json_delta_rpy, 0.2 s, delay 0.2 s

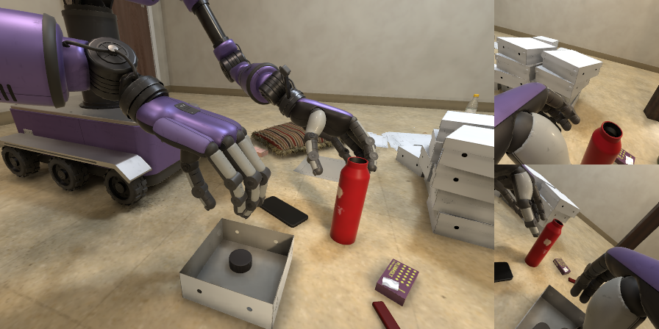R 710 -355 185, 23 2 -97, 97 8 23, 71, tips 27 33 218, 37 130 220, 7 130 219, -22 131 213, -49 135 191. L 937 -93 190, 33 -66 -67, -90 -44 -1, 120, tips 27 -8 218, 37 -155 220, 7 -155 219, -22 -156 212, -48 -159 190. Camera 905 -770 466, -32 86 -40, 94 35 1

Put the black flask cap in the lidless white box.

{"right": {"position": {"x": -11.9, "y": 0.4, "z": 15.1}, "rotation": {"roll": 0.2, "pitch": -3.2, "yaw": -1.3}, "grip": 0.43}, "left": {"position": {"x": -7.7, "y": 18.1, "z": 21.0}}}
